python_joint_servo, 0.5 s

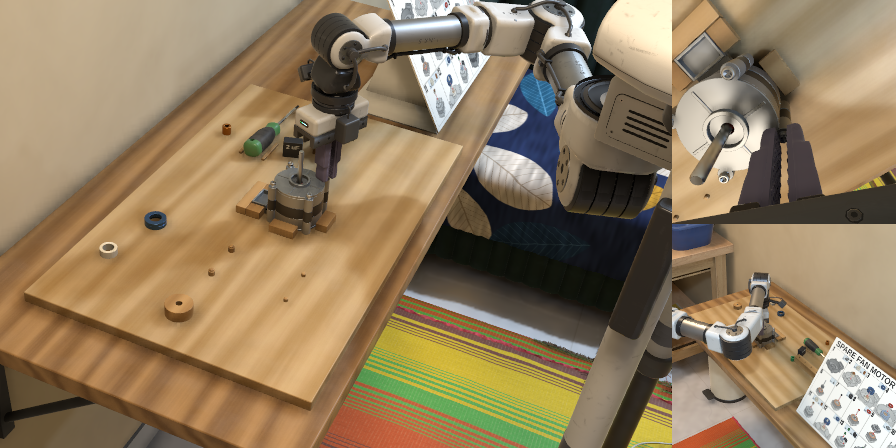R joints 56 93 -85 122 -85 93 -105, 650 31 99, 0 -1 -100, -16 -99 1, 7. Torso joints 620. Base. Camera -33 1008 898, 44 -66 -60, -79 -61 9
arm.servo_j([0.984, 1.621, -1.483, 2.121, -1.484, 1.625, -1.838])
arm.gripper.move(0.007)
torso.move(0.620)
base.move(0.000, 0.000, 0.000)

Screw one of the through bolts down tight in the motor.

arm.servo_j([0.987, 1.669, -1.507, 2.119, -1.454, 1.581, -0.643])
arm.gripper.move(0.000)
